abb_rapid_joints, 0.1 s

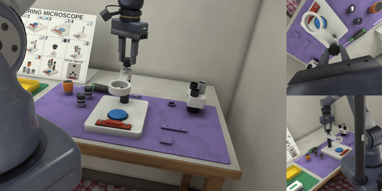R joints -11 41 83 0 55 -167, 531 88 960, 1 0 -100, 4 100 0, 35. Torso joints 547. Base. Camera -58 -331 1177, 78 46 -43, 54 -84 9
MoveAbsJ [-10.5,41.1,83.1,-0.2,55.5,-167.2], vmax, fine, tool0;
g_MoveTo 35.0;
Set_torso [547.2];
Set_base [0.0,0.0,0.0];

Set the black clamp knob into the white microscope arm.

MoveAbsJ [-10.5,41.7,83.6,-0.3,54.5,-167.2], vmax, fine, tool0;
g_MoveTo 24.5;
